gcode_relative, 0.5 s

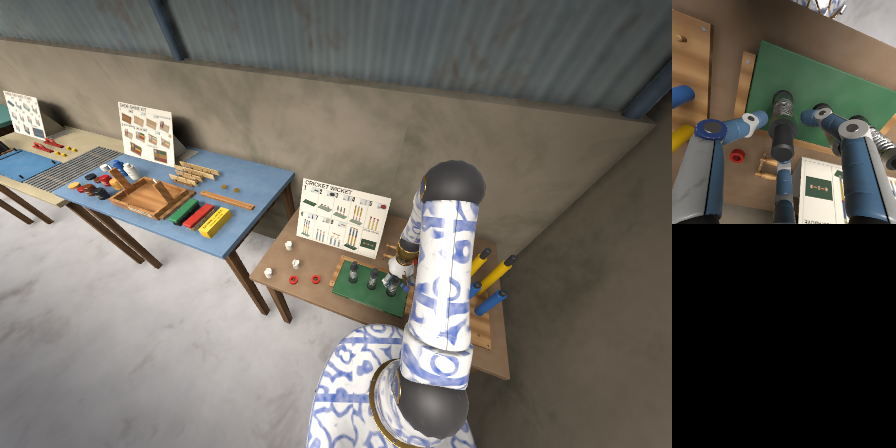R 436 -67 124, -1 0 -100, 52 85 0, 44, tips 0 -29 146, 26 15 146, -26 15 147. Base. Camera 19 154 918, 66 2 -75, 2 -100 0

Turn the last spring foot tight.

G91 G1 X0.3 Y-1.1 Z0.0 A0.6 B-0.4 C58.5 S43.8
